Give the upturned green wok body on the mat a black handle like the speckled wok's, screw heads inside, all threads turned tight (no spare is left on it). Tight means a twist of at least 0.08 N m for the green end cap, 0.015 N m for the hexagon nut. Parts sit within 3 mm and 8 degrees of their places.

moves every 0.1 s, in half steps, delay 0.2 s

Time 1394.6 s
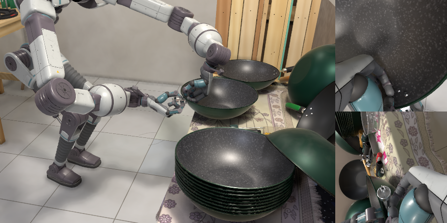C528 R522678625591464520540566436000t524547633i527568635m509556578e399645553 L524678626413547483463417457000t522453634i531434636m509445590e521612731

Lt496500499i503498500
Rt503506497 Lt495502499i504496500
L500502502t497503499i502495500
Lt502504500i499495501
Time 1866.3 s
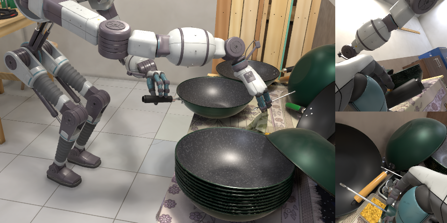C528 R602656569544584531522523405025t522533653i530579655m506579655e457593568 L495672613517563424460575553053t521479653i530406655m506405654e442675775

R507532496
R500538500500500500500
R493538504499498504500
R487534509498494511500
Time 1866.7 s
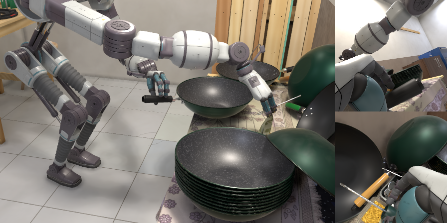C528 R604663568545584530521523405025t522533653i530579655m506579655e459595572 L495672613517563424460575553053t521479653i530406655m506405654e442675775

R482530514496492513500
R480530514496492513500
R478530513496492513500
R478528515496492513500
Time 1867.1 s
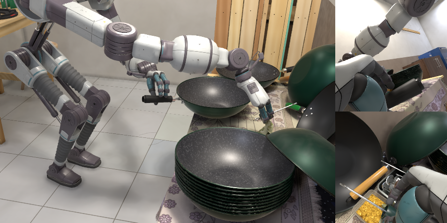C528 R601669570538588530524523405025t522533653i530579655m506579655e460597574 L495672613517563424460575553053t521479653i530406655m506405654e442675775

R476526515498490511500
R475526517497486507500
R475526515497486505500
R475528515499486506500
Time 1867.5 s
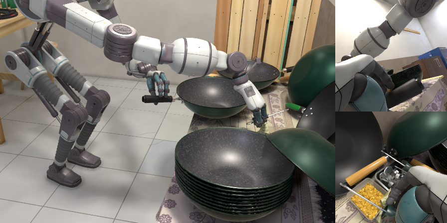C528 R595676574527591530530522407025t522533653i530579655m506579655e458599572 L495672613517563424460575553053t521479653i530406655m506405654e442675776

R475528515499486506500
R475528517498486509500
R479526516493492516500
R481526518488496523500
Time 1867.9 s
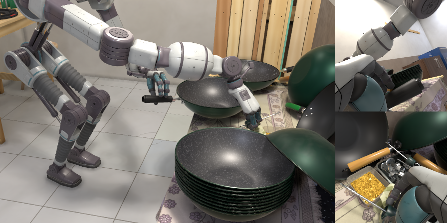C528 R590682577521593531537522410025t522533653i530579655m506579655e455601570 L495672613517563424460575553053t521479653i530406655m506405654e442675776

R484526522487498525500
R483524518487500525500
R490514510491500516500
R497504505497500507500
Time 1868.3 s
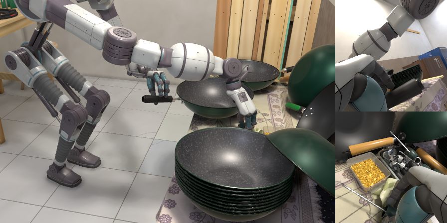C528 R584689581503597523536521409025t522533653i530579655m506579655e461601578 L495672613517563424460575553053t521479653i530406655m506405654e442675775

hold
hold
hold
R500502500
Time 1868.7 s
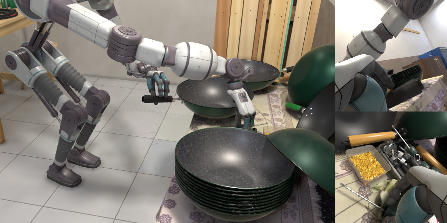C528 R583689582500598522536521409025t522533653i530579655m506579655e462601580 L495672613517563424460575553053t521479653i530406655m506405654e442675775

R500504500498500502500
R500506500499500504500
R502506502499500504500
R502506500
R502506500498500502500
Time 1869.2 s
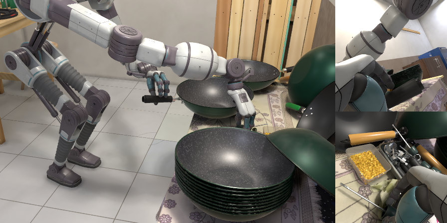C528 R584690582498598521535521409025t522533653i530579655m506579655e464601582 L495672613517563424460575553053t521479653i530406655m506405654e442675775

R500506500499500504500
R500500500500500500500
hold
hold
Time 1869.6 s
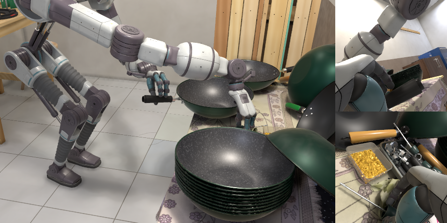C528 R584691582496598521535521409025t522533653i530579655m506579655e465601584 L495672613517563424460575553053t521479653i530406655m506405654e442675775

hold
hold
hold
Rt502523494
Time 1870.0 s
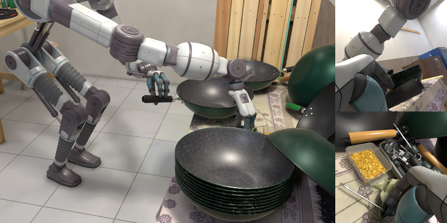C528 R584691582497598521535521409025t522533653i530579655m506579655e464601583 L495672613517563424460575553053t521479653i530406655m506405654e442675776

Rt501519495i499489496m500494497
Rt500508498i499498499m500501499
Rt500497500i499507500m500508500
Rt500494500i500509500m500509500
Rt500493500i500508500m500508500
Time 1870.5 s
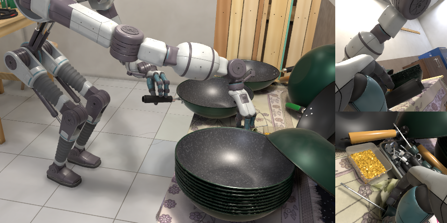C528 R584691582497598521535521409028t521533653i530582655m506582654e464601583 L495672613517563424460575553053t521479653i530406655m506405654e442675776

Rm500504500
Rt500499500i500501500m500501500
hold
hold
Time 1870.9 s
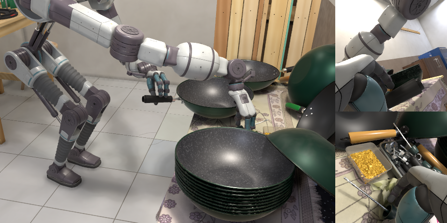C528 R584691582497598521535521409042t521527653i530589655m506589654e464601583 L495672613517563424460575553053t521479653i530406655m506405654e442675775

hold
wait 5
R505490503498500500500
R509482504498500498500
R513480505497502495500
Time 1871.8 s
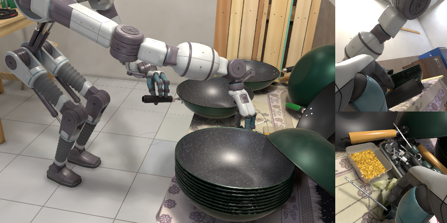C528 R584691582497598521535521409041t521528653i530589655m506589654e465601584 L495672613517563424460575553053t521479653i530406655m506405654e442675775

R513486505496504493500
R516492509496504491500
R518496511496502489500
R513498505496502493500
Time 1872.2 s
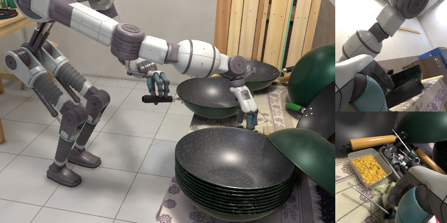C528 R587687583501598519534517408041t521528653i530589655m506589654e465600584 L495672613517563424460575553053t521479653i530406655m506405654e442675775

hold
hold
hold
hold
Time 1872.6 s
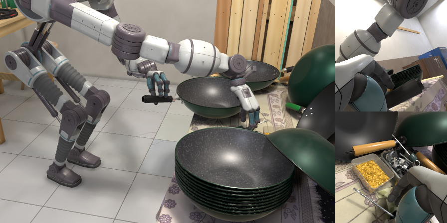C528 R589687584506598517533514407041t521528653i530589655m506589654e466600585 L495672613517563424460575553053t521479653i530406655m506405654e442675775

hold
R509500504499502494500t500504500i500496500m500497500
R518500509496504489500t500507500i500493500m500493500
R521502512493504487500t500505500i500495500m500490500
R520506510493504487500t500504500i500495500m500495500
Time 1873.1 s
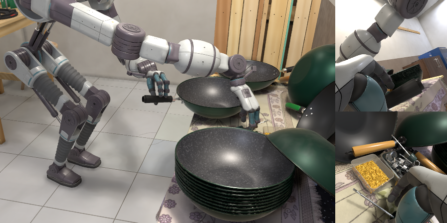C528 R591687585510598515533511406035t522531653i530585655m506586654e466600586 L495672613517563424460575553053t521479653i530406655m506405654e442675775

R520510508493504487500t500503500i500495500m500496500
R518512509496504489500t500503500
R511508506496502493500t500501500i500499500m499500500
Rt500505499i500497499m500498499
